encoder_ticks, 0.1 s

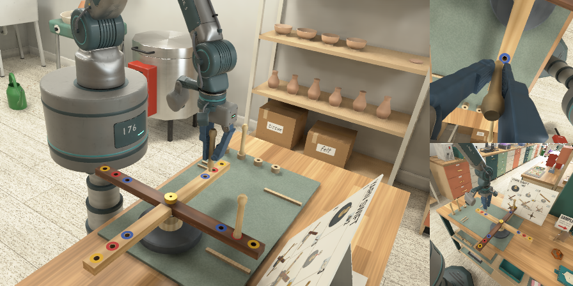R joints 12 33 111 2 35 -104, 533 -106 162, 2 1 -100, -100 0 -2, 12. Torso joints 304. Base. Camera 964 -811 654, -45 75 -48, 84 54 8
2188,2419,3312,2066,2446,869,12,304,0,0,2048

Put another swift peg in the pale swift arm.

2256,2425,3286,2058,2465,809,0,304,0,0,2048
